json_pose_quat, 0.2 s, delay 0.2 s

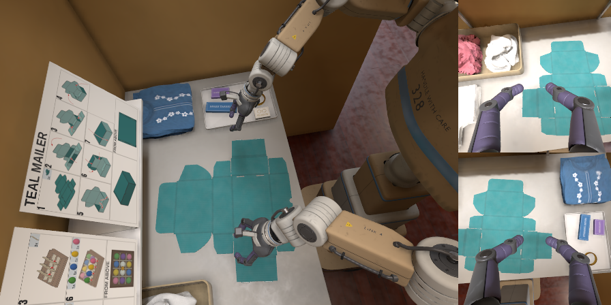R 590 -201 1125, 42 -3 -91, -9 -100 0, 37, tips 0 -27 146, 0 27 147. L 626 202 1126, 57 -5 -82, -9 -100 0, 37, tips 0 27 146, 0 -27 147. Base. Camera 597 341 1942, 2 -46 -89, -99 12 -9
{"right": {"position": [0.590, -0.201, 1.125], "rotation": [0.008, 0.976, -0.044, 0.215], "gripper": 0.037, "thumb": [0.000, -0.027, 0.146], "index": [0.000, 0.027, 0.147]}, "left": {"position": [0.626, 0.202, 1.126], "rotation": [0.012, 0.953, -0.041, 0.300], "gripper": 0.037, "thumb": [0.000, 0.027, 0.146], "index": [0.000, -0.027, 0.147]}, "base": [0.000, 0.000, 0.000]}

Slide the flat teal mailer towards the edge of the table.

{"right": {"position": [0.588, -0.196, 1.128], "rotation": [0.010, 0.975, -0.044, 0.217], "gripper": 0.038}, "left": {"position": [0.624, 0.207, 1.126], "rotation": [0.013, 0.953, -0.041, 0.300], "gripper": 0.038}, "base": [0.009, -0.018, -0.007]}
